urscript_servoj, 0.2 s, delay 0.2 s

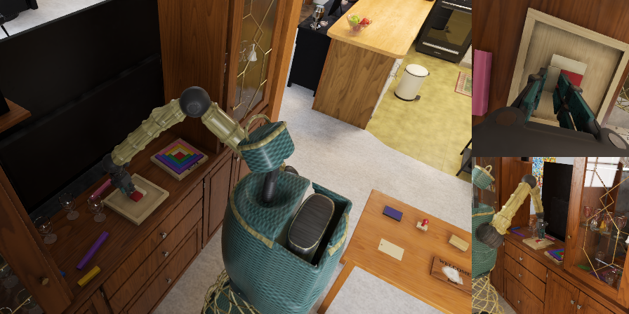R joints 137 -13 27 93 -26 -52 137, 724 76 964, 0 -22 -98, -100 0 0, 22. Torso joints 627. Base. Camera -209 801 2307, 32 -64 -70, -85 -52 8
servoj([2.3827, -0.2340, 0.4650, 1.6275, -0.4564, -0.9042, 2.3876])
rq_move(204)
set_torso([0.627])
set_base([0.000, 0.000, 0.0000])

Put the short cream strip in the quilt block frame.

servoj([2.3788, -0.2341, 0.4640, 1.6309, -0.4597, -0.8981, 2.3909])
rq_move(181)
